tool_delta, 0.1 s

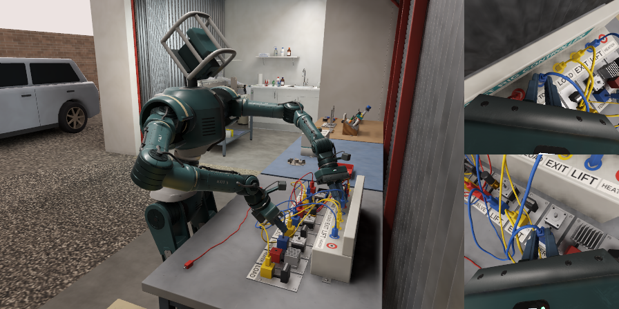R 164 524 967, 58 78 23, 36 1 -93, 14. L 381 475 1063, 23 79 -57, -93 0 -36, 14. Base. Camera 603, 0 28 96, 100 -1 0

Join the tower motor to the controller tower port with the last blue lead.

R494500507500500500486 L494500507500500500486
